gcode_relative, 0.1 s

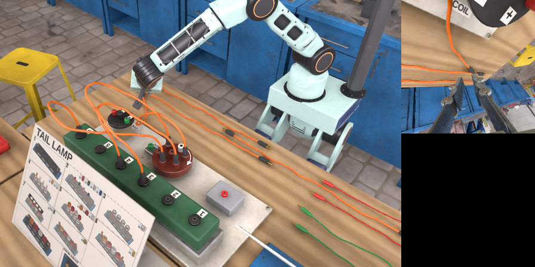R 434 -404 96, -40 -56 -73, 69 -70 15, 21. Base. Camera 1143 438 905, -57 -47 -68, -65 76 2

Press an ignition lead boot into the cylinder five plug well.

G91 G1 X-3.0 Y-5.6 Z-11.3 A1.1 B2.0 C1.1 S20.9
